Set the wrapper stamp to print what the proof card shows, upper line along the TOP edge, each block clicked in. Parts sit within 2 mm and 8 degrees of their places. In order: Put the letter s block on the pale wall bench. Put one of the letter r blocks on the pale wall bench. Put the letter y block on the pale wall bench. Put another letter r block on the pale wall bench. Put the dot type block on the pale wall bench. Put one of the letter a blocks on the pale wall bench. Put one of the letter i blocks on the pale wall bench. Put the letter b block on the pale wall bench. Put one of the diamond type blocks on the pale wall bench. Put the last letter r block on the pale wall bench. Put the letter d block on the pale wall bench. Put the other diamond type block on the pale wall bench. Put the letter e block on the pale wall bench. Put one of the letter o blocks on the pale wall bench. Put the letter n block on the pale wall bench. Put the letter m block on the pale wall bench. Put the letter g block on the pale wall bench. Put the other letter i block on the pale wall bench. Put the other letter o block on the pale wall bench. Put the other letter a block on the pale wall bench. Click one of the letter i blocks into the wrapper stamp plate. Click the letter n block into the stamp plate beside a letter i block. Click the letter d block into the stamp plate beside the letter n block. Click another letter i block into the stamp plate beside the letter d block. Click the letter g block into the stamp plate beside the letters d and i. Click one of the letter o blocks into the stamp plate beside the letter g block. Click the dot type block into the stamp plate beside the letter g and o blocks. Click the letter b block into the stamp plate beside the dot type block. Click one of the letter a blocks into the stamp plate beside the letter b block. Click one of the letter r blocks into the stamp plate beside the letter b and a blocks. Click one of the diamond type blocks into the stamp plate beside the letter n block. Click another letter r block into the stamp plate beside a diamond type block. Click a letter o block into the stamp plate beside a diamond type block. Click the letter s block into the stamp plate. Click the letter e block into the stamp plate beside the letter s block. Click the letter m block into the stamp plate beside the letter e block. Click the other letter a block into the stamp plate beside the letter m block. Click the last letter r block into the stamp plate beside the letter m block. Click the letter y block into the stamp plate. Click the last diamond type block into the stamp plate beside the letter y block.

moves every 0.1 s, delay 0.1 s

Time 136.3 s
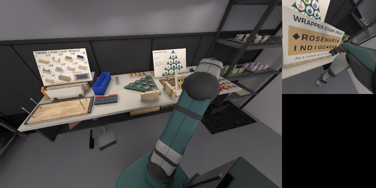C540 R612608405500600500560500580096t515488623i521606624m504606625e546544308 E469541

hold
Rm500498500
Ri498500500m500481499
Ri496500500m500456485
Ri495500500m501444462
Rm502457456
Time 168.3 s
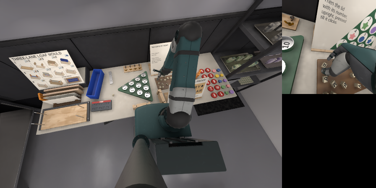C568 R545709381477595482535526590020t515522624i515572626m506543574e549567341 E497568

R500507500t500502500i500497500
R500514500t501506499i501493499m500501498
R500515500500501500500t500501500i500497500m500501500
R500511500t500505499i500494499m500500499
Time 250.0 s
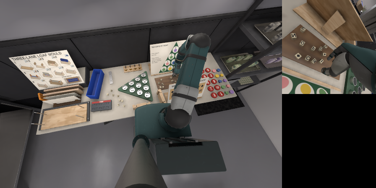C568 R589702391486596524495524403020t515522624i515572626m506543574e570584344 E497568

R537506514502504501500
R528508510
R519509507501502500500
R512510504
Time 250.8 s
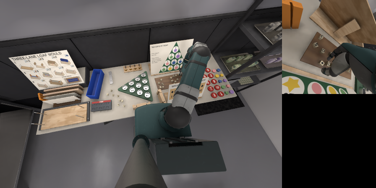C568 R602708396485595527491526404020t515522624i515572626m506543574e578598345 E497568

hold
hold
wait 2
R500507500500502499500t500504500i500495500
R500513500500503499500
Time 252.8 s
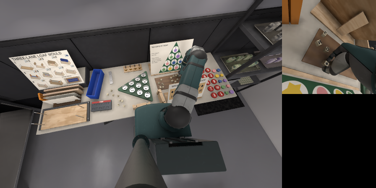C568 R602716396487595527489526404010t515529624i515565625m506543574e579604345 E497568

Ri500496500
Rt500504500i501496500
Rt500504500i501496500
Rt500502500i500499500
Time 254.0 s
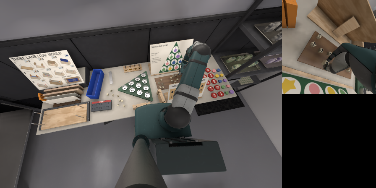C568 R595703393486595527494526404001t515535624i516560625m506543568e575590344 E497568

R456487479501490501500
R452493477500489501500m500500497
R452496476500489501500
R453498475499489501500
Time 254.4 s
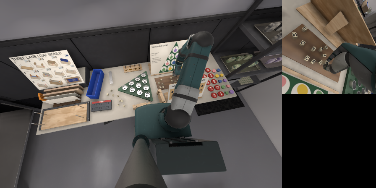C568 R576701384481595526508528404001t515535624i516560625m506544566e564575342 E497568

R454498475499488501500m500501498
R454499475499488501500
R455499475499488501500
R455499474499487501500
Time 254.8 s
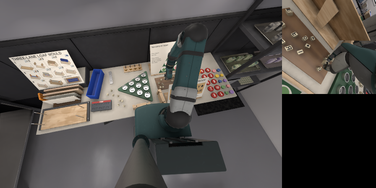C568 R555700372476595521524527407002t515535624i516560625m507545564e552567340 E497568

R456500474499486501500
R456500474499486501500
R456500474499485501500
R456500473499484500500
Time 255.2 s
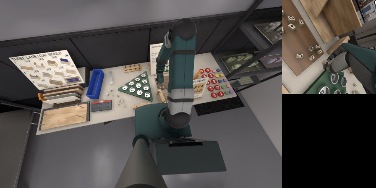C568 R534700360472595515544526414002t515535624i516560625m507545564e537562338 E497568

R456500473498484500500
R457500474498484500500
R457500474498483500500
R457501474498482500500
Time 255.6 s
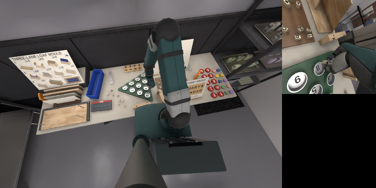C568 R511700346470595504567524429002t515535624i516560625m507545564e520561332 E497568

R457502474498482499500
R457502474498482499500
R457503474498482499500
R457504474498482498500
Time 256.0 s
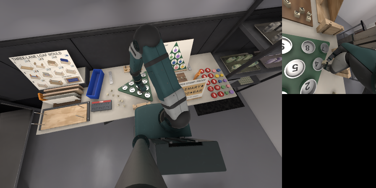C568 R494701334472596495582521447002t515535624i516560625m507545564e502562324 E497568

R457506474498483498500
R458509475498484498500
R460512477498485498500
R468517482498488498500
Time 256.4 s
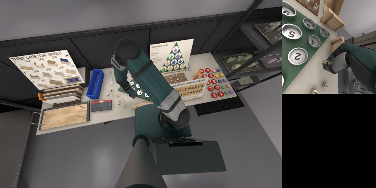C568 R475705322479597486593516468002t515535624i516560625m507545564e486568313 E497568

R478521488499492499500
R490521495499496500500
R498519500
R501515502t501508498i502489496m500501499
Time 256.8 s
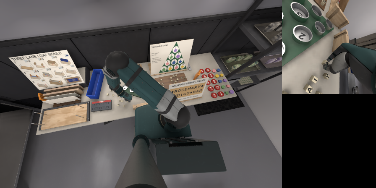C568 R469715318481597483596514475002t515535624i516560625m507545564e478577311 E497568

R501511501
R500509500
R500506500
R501503500
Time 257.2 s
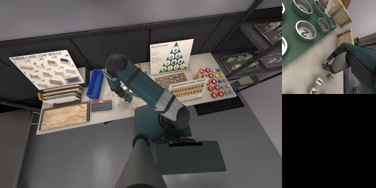C568 R469718318481597483596514475003t515534624i516559625m507546563e477580312 E497568

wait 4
Rt501505499i501495499
R500501500500500500500t500499500i500499500
Rt500498500i500502500
Rt500496500i500504500
Rt500490500i499511500m500500502
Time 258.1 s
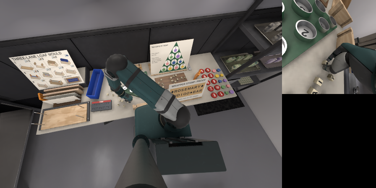C568 R469718318481597483596514475006t515532624i516561625m507546563e477580312 E497568

Rt500490500i499512500m500498506
Ri499508500m500499504
Rt500497500m500499508
hold
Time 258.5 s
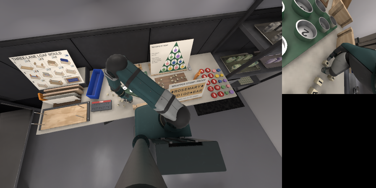C568 R469719318481597483596514475020t515523624i515571625m507544567e477580312 E497568

Rm500500505
R500493500
R500483500m500500502
R506474503500502500500
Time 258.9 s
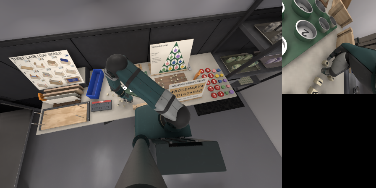C568 R469715318481597483596515475021t515522624i515572625m507544573e478577312 E497568

R516468509501506500500
R528471516501511500500
R539480523501515500500
R544488525501518500500
